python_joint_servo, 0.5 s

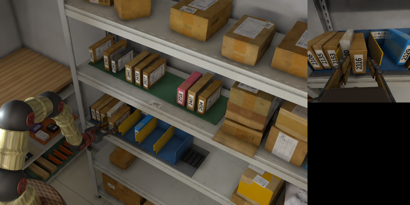R joints -23 42 68 55 24 -57 -6, 747 198 72, 94 3 -34, 3 -100 0, 49. Torso joints 395. Base. Camera -233 -797 1483, 61 43 -67, 58 -81 0
arm.servo_j([-0.395, 0.735, 1.189, 0.965, 0.414, -0.991, -0.109])
arm.gripper.move(0.049)
torso.move(0.395)
base.move(0.000, 0.000, 0.000)

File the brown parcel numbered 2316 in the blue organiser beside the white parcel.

arm.servo_j([-0.408, 0.697, 1.222, 1.006, 0.419, -1.022, -0.094])
arm.gripper.move(0.050)
